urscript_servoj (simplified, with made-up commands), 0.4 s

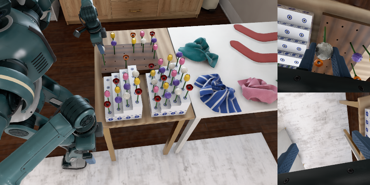R joints -7 98 26 125 -72 100 -141, 315 -363 318, 0 0 -100, 0 100 0, 110. L joints 99 52 -97 136 -95 85 -95, 341 167 218, 15 1 -99, -2 100 0, 31. Torso joints 402. Base. Camera 418 -599 945, 9 55 -83, 99 -11 3
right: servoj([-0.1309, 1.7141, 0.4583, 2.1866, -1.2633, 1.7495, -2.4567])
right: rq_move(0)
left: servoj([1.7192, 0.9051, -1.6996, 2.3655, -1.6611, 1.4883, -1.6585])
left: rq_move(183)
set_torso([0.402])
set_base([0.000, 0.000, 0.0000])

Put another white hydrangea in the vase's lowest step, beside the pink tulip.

right: servoj([-0.1280, 1.7173, 0.4612, 2.1828, -1.2569, 1.7524, -2.4583])
left: servoj([1.7154, 0.5105, -1.6822, 2.1876, -1.6307, 1.4770, -1.4495])
left: rq_move(206)
set_torso([0.400])
